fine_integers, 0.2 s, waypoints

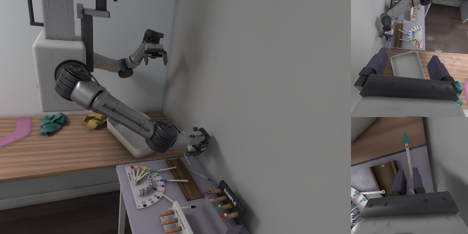R 622 -184 872, 3 45 -89, 100 -8 0, 18. L 453 84 1306, -4 -80 -60, -100 8 -4, 94. Base. Camera 49 -1103 1614, 39 81 -45, 92 -36 14
62153,-18421,87208,-20433,-18859,-4843,1807,45309,8376,130586,15862,-17454,8313,9400,0,0,0

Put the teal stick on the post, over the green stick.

62107,-18451,86889,-20409,-18860,-4949,1807,45316,8341,130609,15856,-17448,8318,9400,-3,1,-1
